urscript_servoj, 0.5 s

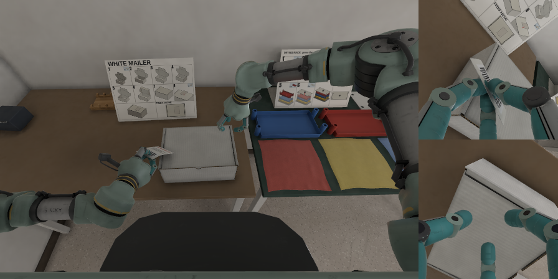R joints 98 19 -121 83 116 -60 -106, 580 -78 195, 12 15 -98, -99 -3 -13, 42, tips 0 -29 146, 25 14 147, -25 14 147. L joints 41 53 -87 142 15 -106 -66, 439 211 200, 88 -2 -48, 48 -15 87, 0, tips 0 8 147, 6 -4 147, -7 -4 147. Torso joints 494. Base. Head 0 52. Camera 102 1 722, 61 0 -79, 0 -100 0
servoj([1.7067, 0.3369, -2.1172, 1.4546, 2.0189, -1.0509, -1.8466]) # right
rq_move(180) # right
set_thumb([0.000, -0.029, 0.146]) # right
set_index([0.025, 0.014, 0.147]) # right
set_middle([-0.025, 0.014, 0.147]) # right
servoj([0.7101, 0.9322, -1.5256, 2.4860, 0.2619, -1.8490, -1.1574]) # left
rq_move(255) # left
set_thumb([0.000, 0.008, 0.147]) # left
set_index([0.006, -0.004, 0.147]) # left
set_middle([-0.007, -0.004, 0.147]) # left
set_torso([0.494])
set_base([0.000, 0.000, 0.0000])
set_head([-0.0012, 0.9068])

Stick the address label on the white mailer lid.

servoj([1.7062, 0.3372, -2.1168, 1.4534, 2.0195, -1.0512, -1.8480]) # right
set_index([0.025, 0.015, 0.146]) # right
set_middle([-0.025, 0.015, 0.147]) # right
servoj([0.6438, 0.7303, -1.3815, 2.4642, 0.4564, -2.1991, -1.0970]) # left
set_thumb([0.000, 0.002, 0.144]) # left
set_index([0.001, 0.001, 0.144]) # left
set_middle([-0.003, -0.001, 0.144]) # left
set_base([0.000, 0.000, 0.0001])
